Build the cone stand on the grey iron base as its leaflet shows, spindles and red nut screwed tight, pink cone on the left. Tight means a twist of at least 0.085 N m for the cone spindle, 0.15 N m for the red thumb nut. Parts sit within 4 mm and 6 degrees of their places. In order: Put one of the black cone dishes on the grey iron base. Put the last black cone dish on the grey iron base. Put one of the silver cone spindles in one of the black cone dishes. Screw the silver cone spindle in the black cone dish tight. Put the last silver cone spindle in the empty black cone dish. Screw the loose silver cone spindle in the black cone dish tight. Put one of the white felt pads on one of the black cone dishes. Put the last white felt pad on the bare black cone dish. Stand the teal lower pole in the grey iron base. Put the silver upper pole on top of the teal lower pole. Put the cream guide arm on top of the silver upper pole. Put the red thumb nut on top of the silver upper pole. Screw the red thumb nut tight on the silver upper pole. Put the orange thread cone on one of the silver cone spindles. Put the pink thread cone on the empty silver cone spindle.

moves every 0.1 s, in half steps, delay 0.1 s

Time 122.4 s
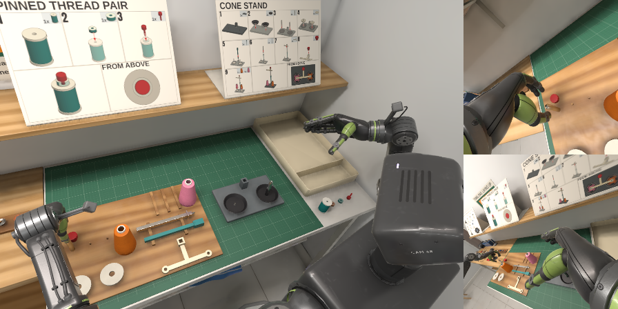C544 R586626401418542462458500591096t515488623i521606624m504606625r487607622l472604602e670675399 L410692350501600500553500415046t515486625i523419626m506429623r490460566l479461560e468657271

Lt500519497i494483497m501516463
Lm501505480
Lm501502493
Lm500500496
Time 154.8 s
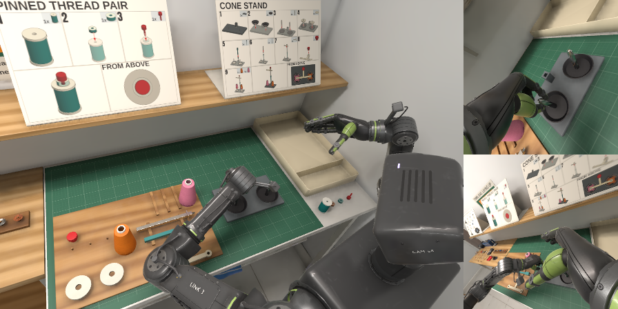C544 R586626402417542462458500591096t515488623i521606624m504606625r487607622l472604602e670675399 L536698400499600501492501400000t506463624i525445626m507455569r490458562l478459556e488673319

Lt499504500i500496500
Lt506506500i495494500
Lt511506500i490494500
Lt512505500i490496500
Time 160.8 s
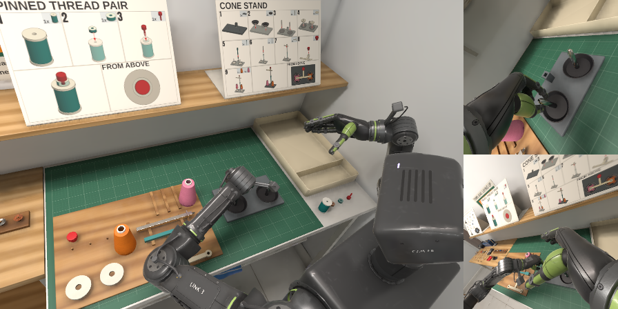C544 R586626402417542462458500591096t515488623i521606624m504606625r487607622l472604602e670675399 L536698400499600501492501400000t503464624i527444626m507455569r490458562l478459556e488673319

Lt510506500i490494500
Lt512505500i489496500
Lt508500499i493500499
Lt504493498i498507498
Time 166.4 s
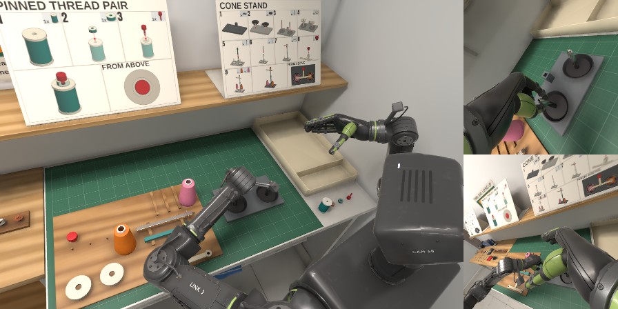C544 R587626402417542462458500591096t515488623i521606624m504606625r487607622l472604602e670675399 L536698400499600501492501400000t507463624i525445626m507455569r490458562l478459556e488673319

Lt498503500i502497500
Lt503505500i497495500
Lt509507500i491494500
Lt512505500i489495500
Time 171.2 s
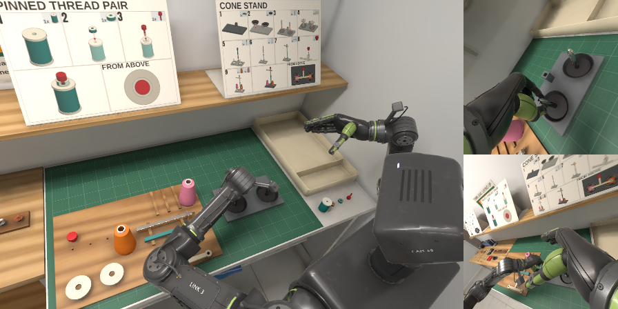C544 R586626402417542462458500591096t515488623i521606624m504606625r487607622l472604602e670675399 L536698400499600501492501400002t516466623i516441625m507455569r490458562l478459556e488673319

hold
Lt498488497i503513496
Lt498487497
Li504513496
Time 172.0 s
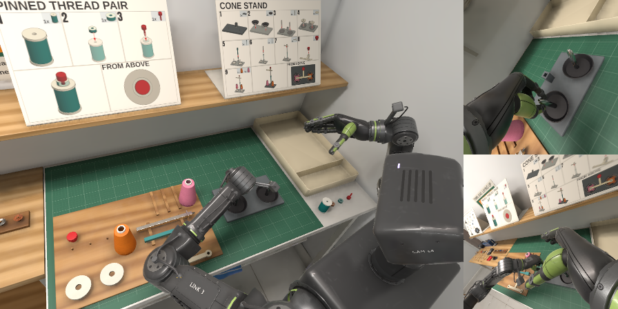C544 R587626402417542462458500591096t515488623i521606624m504606625r487607622l472604602e670675399 L536698400499600501492501400000t508463624i522444626m507455569r490458562l478459556e488673319

Lt496499499i503501499
Lt495502499i506498499
Lt496503500i504497500
Lt502505500i499495500
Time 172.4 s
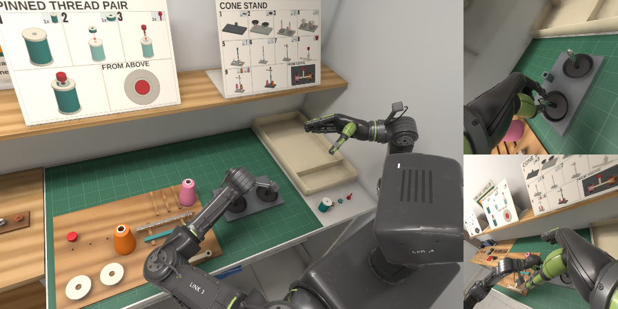C544 R586626402417542462458500591096t515488623i521606624m504606625r487607622l472604602e670675399 L536698400499600501492501400000t504463624i527444625m507455569r490458562l478459556e488673319

Lt508506500i492494500
Lt512506500i488495500
Lt510502500i491498500
Lt506496499i496504499
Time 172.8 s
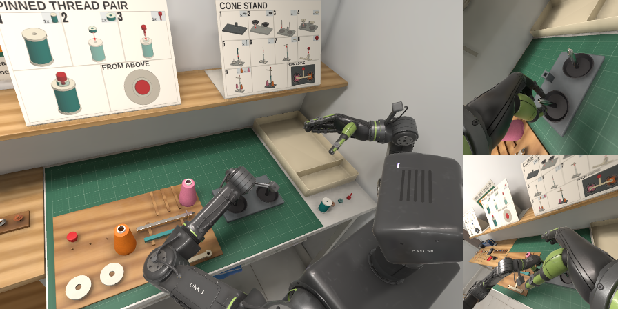C544 R586626402417542462458500591096t515488623i521606624m504606625r487607622l472604602e670675399 L536698400499600501492501400008t513470624i518438626m507455569r490458562l478459556e488673319

Lt502489498i500511498
Lt501486497i502514497
Lt498489498i502513497
Lt498489497
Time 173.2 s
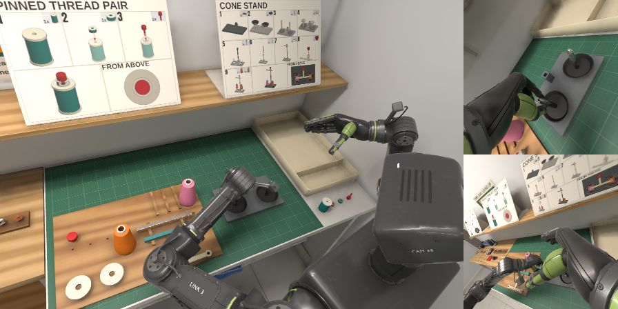C544 R586626402417542462458500591096t515488623i521606624m504606625r487607622l472604602e670675399 L536698400499600501492501400002t516466624i516441626m507455569r490458562l478459556e488673319

Li503513496
Lt498488496
Lt498487496i504513495
hold
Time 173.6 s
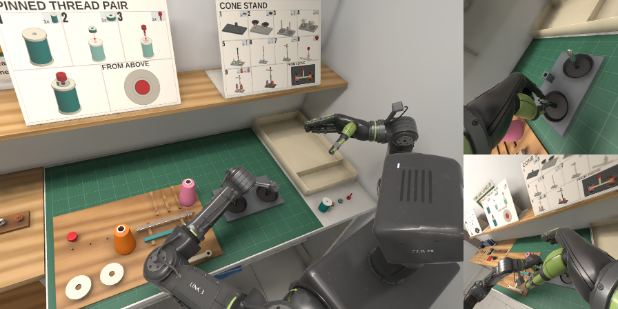C544 R586626402417542462458500591096t515488623i521606624m504606625r487607622l472604602e670675399 L536698400499600501492501400002t514466624i518442626m507455569r490458562l478459556e488673319

Lt499486497i503514495
Lt500486497
Li500513496
Lt497499500i502501500
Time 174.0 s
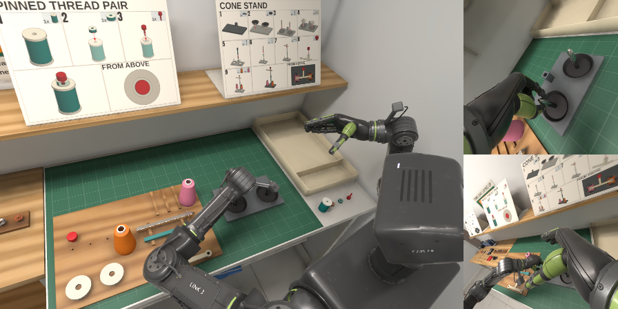C544 R586626402417542462458500591096t515488623i521606624m504606625r487607622l472604602e670675399 L536698400499600501492501400000t508463624i524445626m507455569r490458562l478459556e488673319

Lt495502500i503498500
Li503497500
Lt499504500i500496500
Lt506506500i495494500
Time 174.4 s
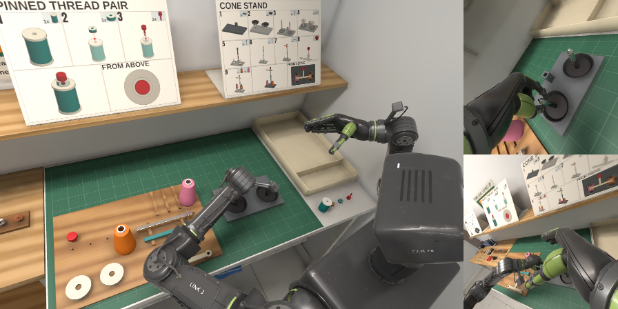C544 R586626402417542462458500591096t515488623i521606624m504606625r487607622l472604602e670675399 L536698400499600501492501400000t503464624i527444626m507455569r490458562l478459556e488673319

Lt511506500i490494500
Lt512505500i490496500
Lt508499500i494502500
Lt503492498i498509498
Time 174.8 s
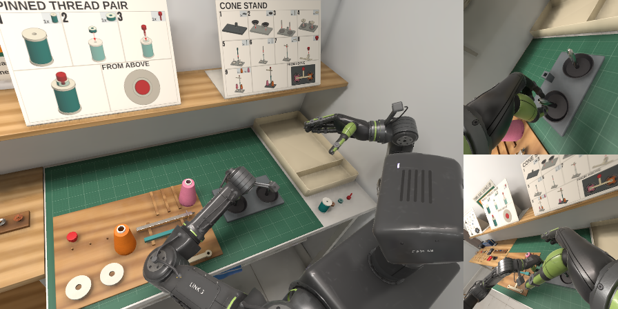C544 R586626402417542462458500591096t515488623i521606624m504606625r487607622l472604602e670675399 L536698400499600501492501400009t515470624i517437626m507455569r490458562l478459556e488673319

Lt501486497i501514497
Lt498488497i502513496
hold
Lt498489497i503512496
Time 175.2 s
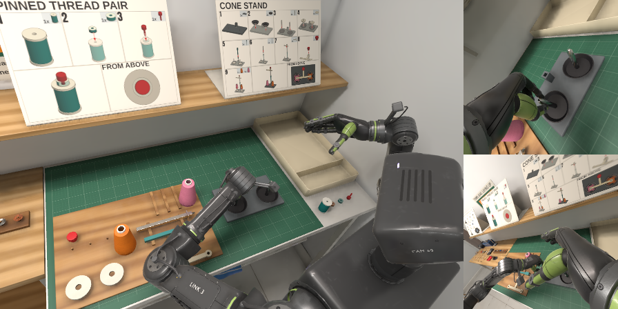C544 R586626402417542462458500591096t515488623i521606624m504606625r487607622l472604602e670675399 L536698400499600501492501400002t516466624i516442626m507455569r490458562l478459556e488673319

Lt498488497i503513496
Lt497487497i503513496
Li503513496
Lt499486497i503514496
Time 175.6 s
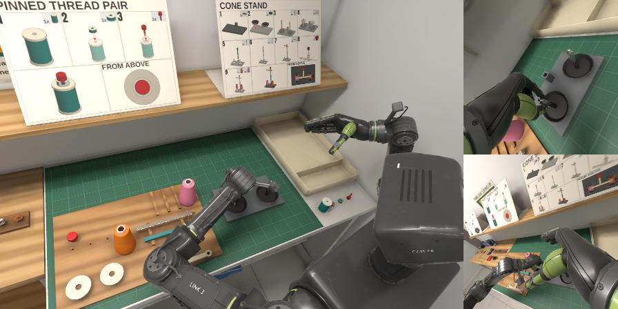C544 R587626402417542462458500591096t515488623i521606624m504606625r487607622l472604602e670675399 L536698400499600501492501400001t513465624i519442626m507455569r490458562l478459556e488673319

Lt500486497
Lt501486497i500513496
Lt497498500i502502500
Lt495500500i503500500
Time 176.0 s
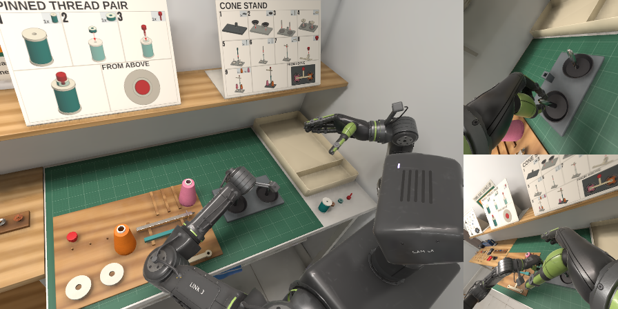C544 R587626402417542462458500591096t515488623i521606624m504606625r487607622l472604602e670675399 L536698400499600501492501400000t507463624i524445626m507455569r490458562l478459556e488673319

Lt495502499i504498499
Lt498503499i502497499
Lt503506500i497494500
Lt509506500i491493500
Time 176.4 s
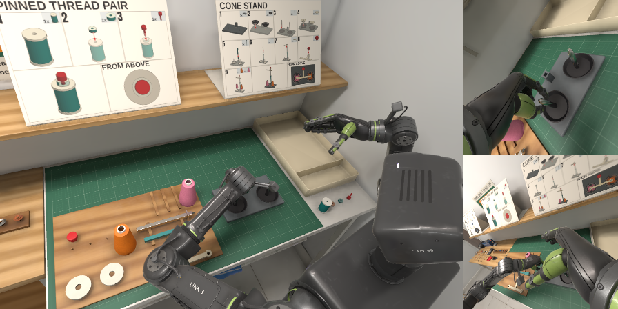C544 R586626402417542462458500591096t515488623i521606624m504606625r487607622l472604602e670675399 L536698400499600501492501400001t503465624i527443625m507455569r490458562l478459556e488673319

Lt512505500i489495500
Lt509501500i492500500
Lt505495499i497506499
Lt502488498i501512498
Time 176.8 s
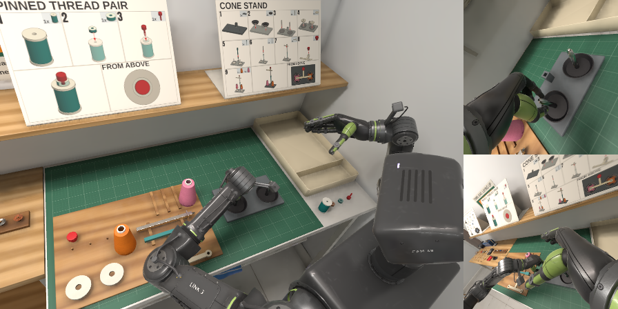C544 R586626402417542462458500591096t515488623i521606624m504606625r487607622l472604602e670675399 L536698400499600501492501400008t515470624i516438626m507455569r490458562l478459556e488673319

Lt501486497i502514497
Lt498489497
Lt498489497i502512496
Lt498488497i503513496
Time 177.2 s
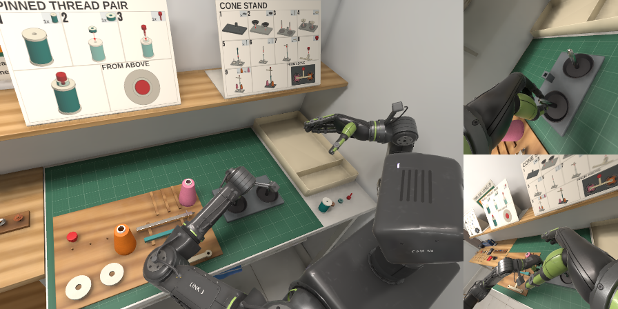C544 R586626402417542462458500591096t515488623i521606624m504606625r487607622l472604602e670675399 L536698400499600501492501400002t515466624i516442626m507455569r490458562l478459556e488673319

Lt498488496i503513495
Lt498487496i503513495
Lt499486497i503513496
hold
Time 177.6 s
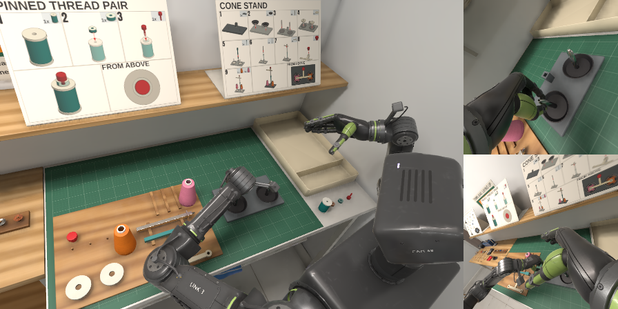C544 R586626402417542462458500591096t515488623i521606624m504606625r487607622l472604602e670675399 L536698400499600501492501400001t512465624i519442626m507455569r490458562l478459556e488673319

Lt501486497i502514496
Lt502486497
L498500499t496499499i503502499
Lt495501500i504498500
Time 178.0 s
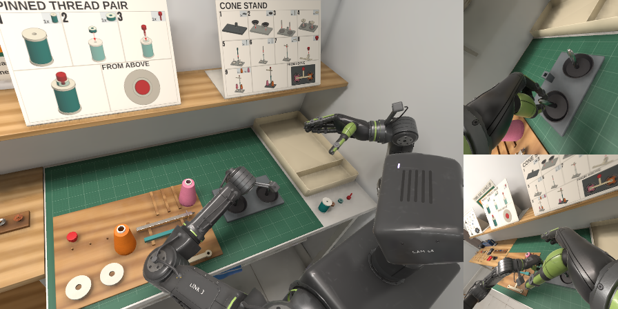C544 R586626402417542462458500591096t515488623i521606624m504606625r487607622l472604602e670675399 L536698400499600501492501400000t507462624i525446626m507455569r490458562l478459556e488673319

Lt496503500i503497500
Lt500505500i499495500
Lt507506500i493494500
Lt511506500i489494500
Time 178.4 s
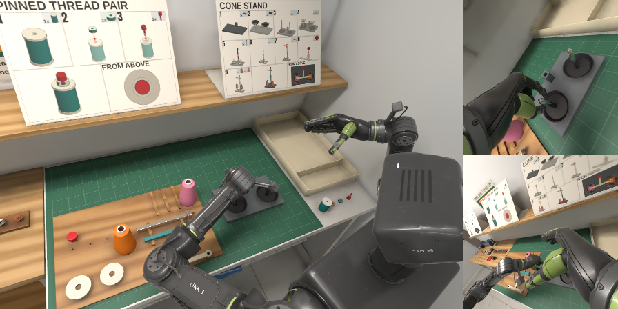C544 R586626402417542462458500591096t515488623i521606624m504606625r487607622l472604602e670675399 L536698400499600501492501400002t504466624i526442626m507455569r490458562l478459556e488673319

Lt511503500i491498500
Lt506498499i495503499
Lt503491498i499510498
Lt501486497i501514497
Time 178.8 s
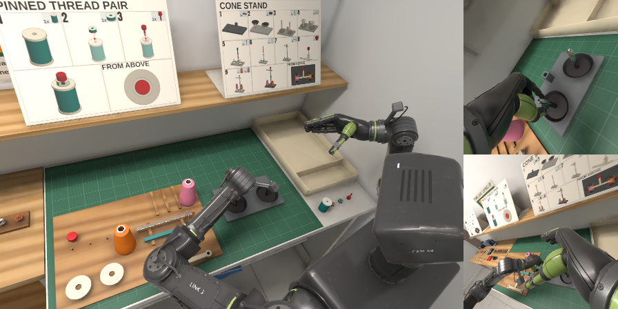C544 R586626402417542462458500591096t515488623i521606624m504606625r487607622l472604602e670675399 L536698400499600501492501400006t516468624i516440626m507455569r490458562l478459556e488673319

Lt498488498i502513497
Lt498489497i502512496
Lt498488497i503512496
Lt498488496
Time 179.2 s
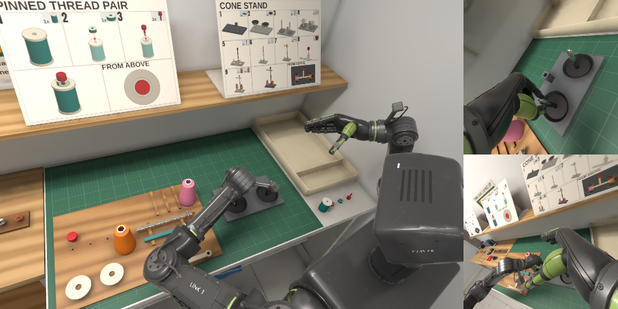C544 R587626402417542462458500591096t515488623i521606624m504606625r487607622l472604602e670675399 L536698400499600501492501400002t515466624i516442626m507455569r490458562l478459556e488673319

Lt498487496i503513495
Lt499486497i503513496
Lt499486497
Lt500486497i502513496
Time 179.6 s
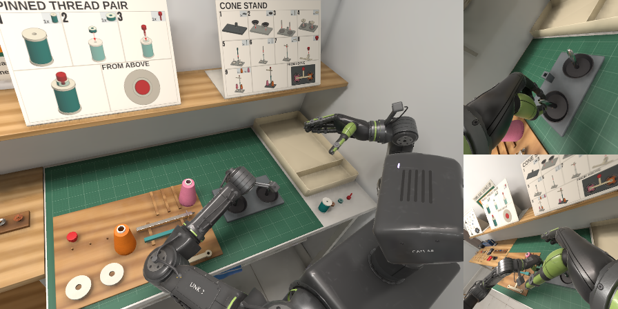C544 R587626402417542462458500591096t515488623i521606624m504606625r487607622l472604602e670675399 L536698400499600501492501400001t511465624i520443626m507455569r490458562l478459556e488673319

Lt501486497i500513496
Lt496498500i503502500
Lt495500500i504500500
Lt495501499i505498499
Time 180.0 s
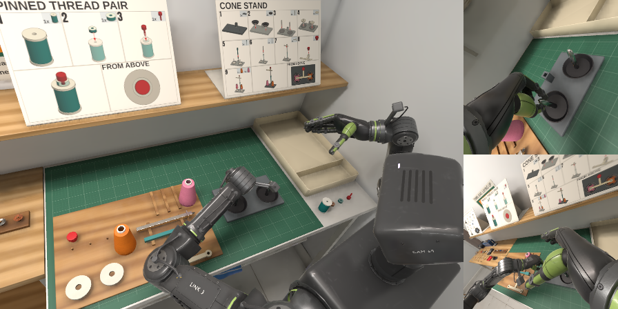C544 R587626402417542462458500591096t515488623i521606624m504606625r487607622l472604602e670675399 L536698400499600501492501400000t506463625i524445626m507455569r490458562l478459556e488673319

Lt499503499i502497499
Lt505506500i496494500
Lt510507500i490494500
Lt512505500i489495500
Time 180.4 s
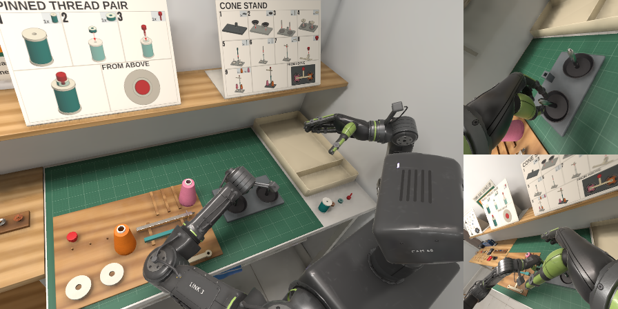C544 R586626402417542462458500591096t515488623i521606624m504606625r487607622l472604602e670675399 L536698400499600501492501400004t506467624i525440626m507455569r490458562l478459556e488673319

Lt508500500i493500500
Lt504493499i498507499
Lt501487497i501513497
Lt501487497i502514497
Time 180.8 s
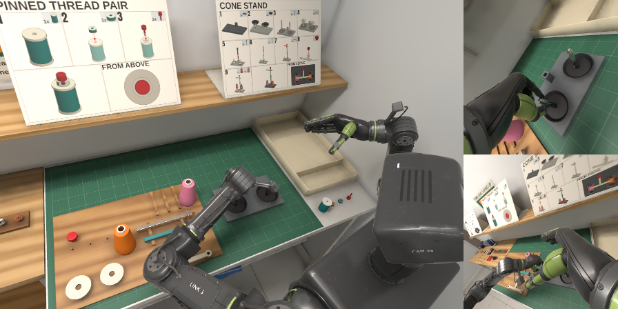C544 R586626402417542462458500591096t515488623i521606624m504606625r487607622l472604602e670675399 L536698400499600501492501400003t516467624i516441626m507455569r490458562l478459556e488673319

Lt498489497
Lt498489497i502512496
Lt498488497
Lt498487496i503513495
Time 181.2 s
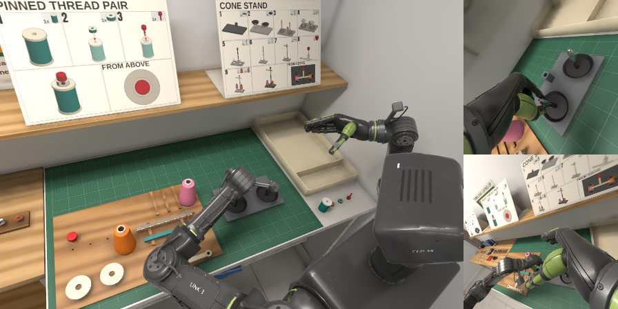C544 R587626402417542462458500591096t515488623i521606624m504606625r487607622l472604602e670675399 L536698400499600501492501400002t515466624i516442626m507455569r490458562l478459556e488673319

Lt498486497i504513496
hold
Lt499486497i502513496
Lt501486497i500513496
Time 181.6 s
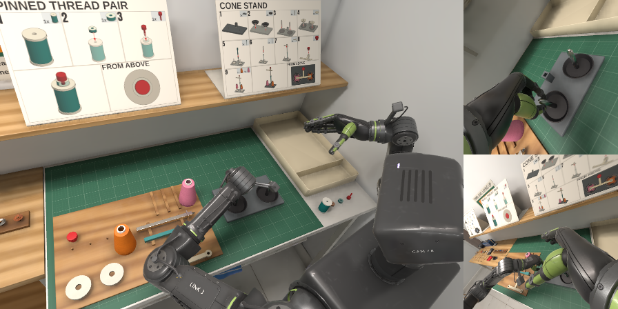C544 R586626402417542462458500591096t515488623i521606624m504606625r487607622l472604602e670675399 L536698400499600501492501400000t510464624i521443626m507455569r490458562l478459556e488673319

Li499513496
Lt496499500i503501500
Lt494501499i505498499
Lt496503499i504497499
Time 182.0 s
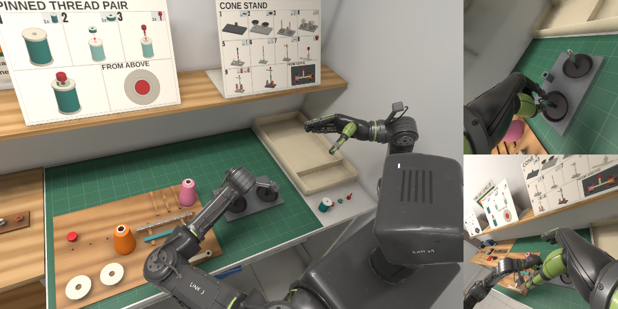C544 R587626402417542462458500591096t515488623i521606624m504606625r487607622l472604602e670675399 L536698400499600501492501400000t505463625i525445626m507455569r490458562l478459556e488673319

Lt502505500i499495500
Lt508507500i492494500
Lt512506500i488495500
Lt510502500i491498500
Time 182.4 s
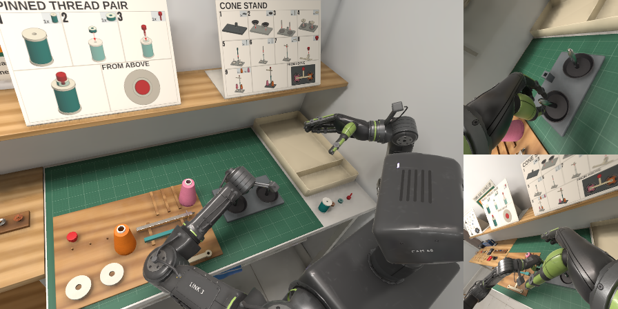C544 R586626402417542462458500591096t515488623i521606624m504606625r487607622l472604602e670675399 L536698400499600501492501400004t506467624i524440626m507455569r490458562l478459556e488673319

Lt506496499i496504499
Lt503489498i501511498
Lt501486497i502514497
Lt498488497i502513497
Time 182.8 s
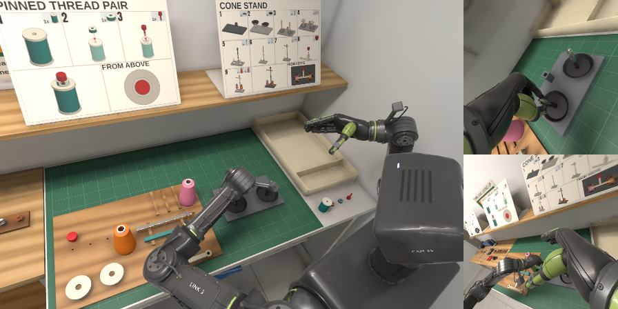C544 R586626402417542462458500591096t515488623i521606624m504606625r487607622l472604602e670675399 L536698400499600501492501400003t516466623i516441625m507455569r490458562l478459556e488673319

hold
Lt498488497i503512496
Lt498488497
Lt498487497i503513496
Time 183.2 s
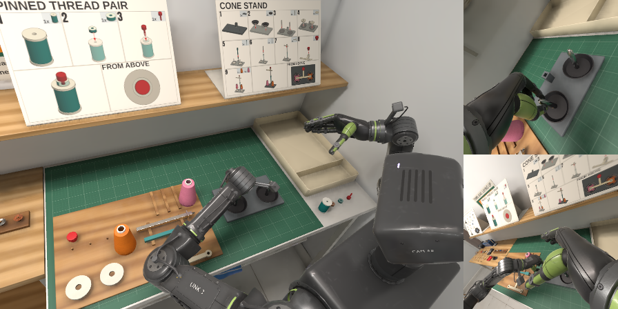C544 R587626402417542462458500591096t515488623i521606624m504606625r487607622l472604602e670675399 L536698400499600501492501400002t514466624i517442626m507455569r490458562l478459556e488673319

Lt499486497i503513496
L499500497
Lt500486497i501513496
Lt502486497i500513496
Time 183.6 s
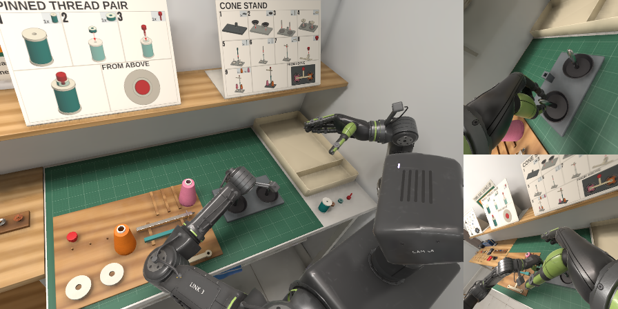C544 R587626402417542462458500591096t515488623i521606624m504606625r487607622l472604602e670675399 L536698400499600501492501400000t509464624i522444626m507455569r490458562l478459556e488673319

Lt496498499i503502499
Lt495501499i505499499
Li504497500
Lt500504500i500495500
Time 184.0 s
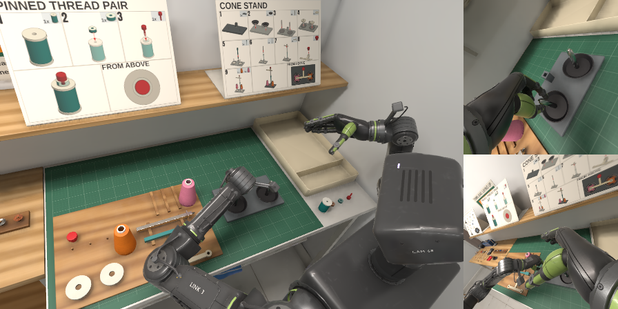C544 R586626402417542462458500591096t515488623i521606624m504606625r487607622l472604602e670675399 L536698400499600501492501400000t504463624i527445625m507455569r490458562l478459556e488673319

Lt506506500i494494500
Lt511507501i490494500
Lt511505500i490496500
Lt507499500i494502500
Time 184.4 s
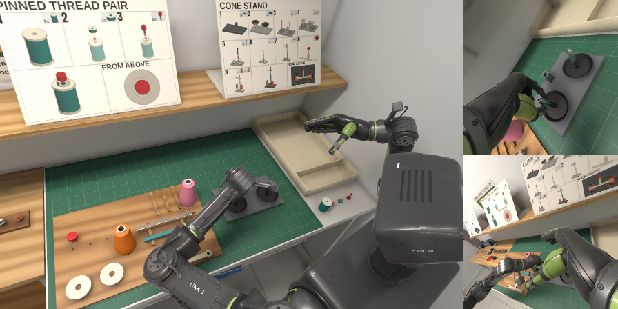C544 R586626402417542462458500591096t515488623i521606624m504606625r487607622l472604602e670675399 L536699400499600501492501400008t511470624i520438626m507455569r490458562l478459556e488674319

Lt503491498i498509498
Lt501486497i501514497
Lt498488497i502513497
Lt498489497
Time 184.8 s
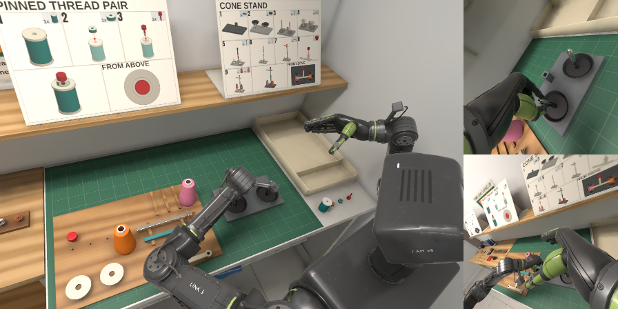C544 R586626402417542462458500591096t515488623i521606624m504606625r487607622l472604602e670675399 L536699400499600501492501400002t516466624i516442626m507455569r490458562l478459556e488674319

Lt498489497i503512496
Lt498488497i503513496
Lt498487497
Lt498486497i503513496
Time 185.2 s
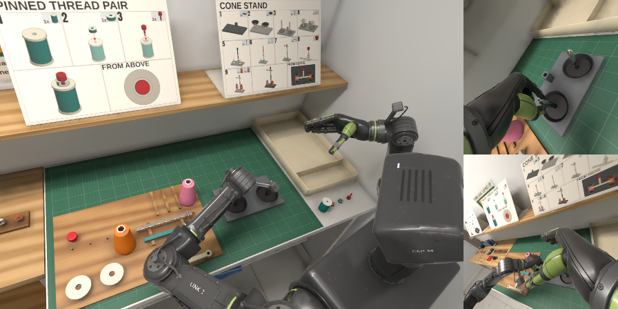C544 R586626402417542462458500591096t515488623i521606624m504606625r487607622l472604602e670675399 L536698400499600501492501400002t514466624i518442626m507455569r490458562l478459556e488674319

hold
Lt499486497
Lt500486496i500514495
Lt494497499i503503499
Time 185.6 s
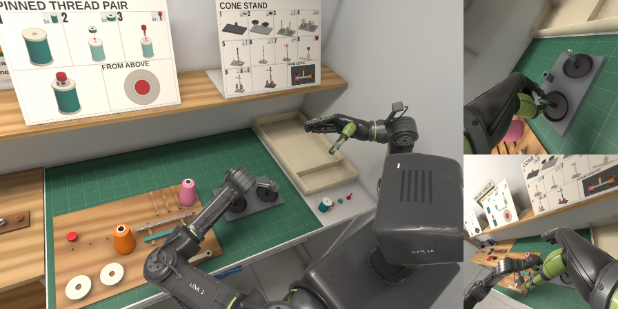C544 R586626402417542462458500591096t515488623i521606624m504606625r487607622l472604602e670675399 L536698400499600501492501400000t511465625i522443626m507455569r490458562l478459556e488673319

Lt493499499i505501499
Lt492500499i505499499
Lt497502500i502497500
Lt503505500i497494500
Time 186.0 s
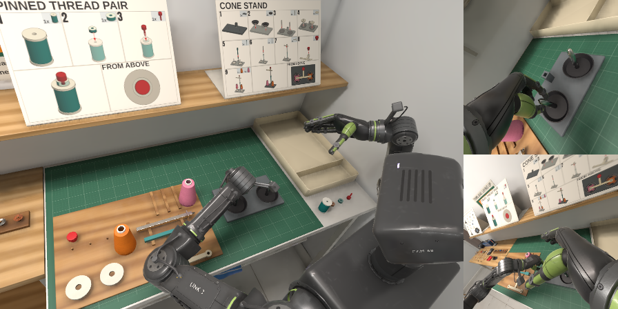C544 R586626402417542462458500591096t515488623i521606624m504606625r487607622l472604602e670675399 L536699400499600501492501400000t503464624i527444625m507455569r490458562l478459556e488674319

Lt509506500i491494500
Lt512505500i489495500
Lt509501499i492499500
Lt505495499i497506499
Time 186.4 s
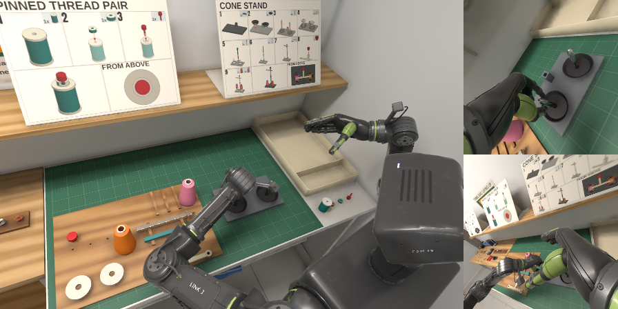C544 R586626402417542462458500591096t515488623i521606624m504606625r487607622l472604602e670675399 L536698400499600501492501400008t513470624i518437626m507455569r490458562l478459556e488674319

Lt502488498i501512498
Lt501486497i502514497
Lt498489497i502513497
Lt498489497
